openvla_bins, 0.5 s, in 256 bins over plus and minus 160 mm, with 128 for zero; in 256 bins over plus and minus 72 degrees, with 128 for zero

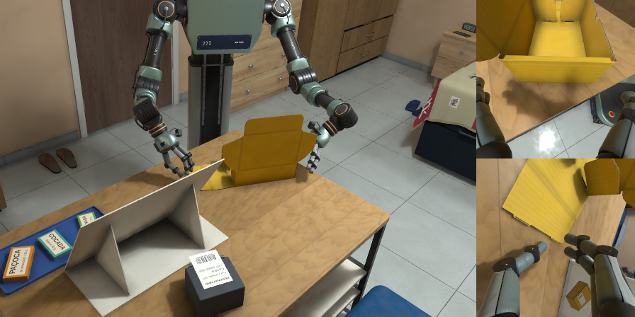R -184 43 1548, 50 85 18, 71 -28 -65, 26, tips 0 -22 145, 12 21 146, -12 21 147. L 210 -6 1683, -77 63 11, -31 -52 80, 126, tips 0 102 126, 12 -103 128, -12 -102 129. Base. Camera 955, 7 -83 -56

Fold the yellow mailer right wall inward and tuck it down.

128 128 128 128 128 128 53 128 128 128 128 128 128 128 128 128 99 135 123 129 126 130 255 128 128 128 128 128 128 128 128 128 128 128 128
